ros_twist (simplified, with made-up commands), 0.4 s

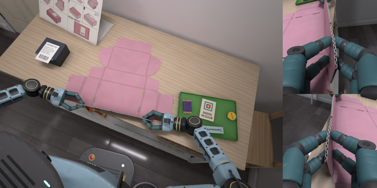R 367 -195 48, -3 95 -30, 98 9 17, 0, tips 19 -6 131, 19 7 130, -19 10 131, -19 -5 131. L 362 128 49, 0 -95 -30, -98 5 -18, 0, tips 18 10 130, 19 -4 130, -19 -7 131, -19 8 130. Base. Camera 154 -176 862, 38 4 -92, 24 -97 6

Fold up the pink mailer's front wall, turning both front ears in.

right_twist: {linear: {x: 0.020, y: 0.001, z: 0.002}, angular: {x: -0.11, y: 0.64, z: -0.34}}
right_gripper: {position: 0.000}
right_thumb: {thumb_x: 0.000, thumb_y: 0.000, thumb_z: 0.000}
right_index: {index_x: 0.000, index_y: 0.000, index_z: 0.000}
right_middle: {middle_x: 0.000, middle_y: -0.004, middle_z: -0.004}
right_ring: {ring_x: 0.000, ring_y: 0.000, ring_z: 0.000}
left_twist: {linear: {x: 0.021, y: 0.001, z: 0.002}, angular: {x: 0.08, y: 0.63, z: 0.36}}
left_gripper: {position: 0.001}
left_thumb: {thumb_x: 0.000, thumb_y: 0.000, thumb_z: 0.000}
left_index: {index_x: 0.000, index_y: -0.002, index_z: 0.000}
left_middle: {middle_x: 0.000, middle_y: 0.003, middle_z: -0.002}
left_ring: {ring_x: 0.000, ring_y: 0.000, ring_z: 0.000}
cmd_vel: {linear: {x: 0.000, y: 0.000}, angular: {z: 0.000}}
